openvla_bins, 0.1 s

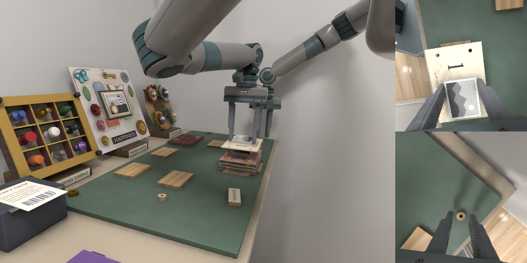R 292 14 1099, -3 98 22, 98 -1 17, 32. L 147 22 795, -3 97 22, -94 -10 33, 63. Base. Camera 295, 3 -98 -22

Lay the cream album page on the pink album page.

127 128 127 128 128 128 64 127 128 128 128 128 128 116 128 128 128
